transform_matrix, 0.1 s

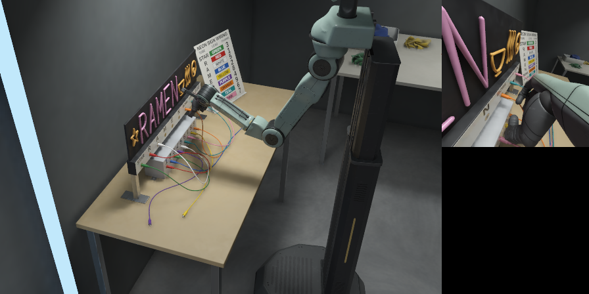R 649 -281 1044, 43 -11 -90, -16 -99 4, 16, tips 22 31 129, 23 81 131, 8 52 89, -13 48 79. Base. Camera 230 1709 2305, 11 -80 -59, -99 -14 0
matrix: 0.888 -0.163 0.430 0.649 -0.128 -0.986 -0.108 -0.281 0.442 0.041 -0.896 1.044; gripper: 0.016; thumb: 0.022 0.031 0.129; index: 0.023 0.081 0.131; middle: 0.008 0.052 0.089; ring: -0.013 0.048 0.079
base: 0.000 0.000 0.000

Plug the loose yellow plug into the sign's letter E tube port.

matrix: 0.891 -0.094 0.445 0.641 -0.067 -0.995 -0.076 -0.230 0.449 0.038 -0.892 1.043; thumb: 0.022 0.032 0.129; middle: 0.008 0.052 0.088; ring: -0.013 0.049 0.078
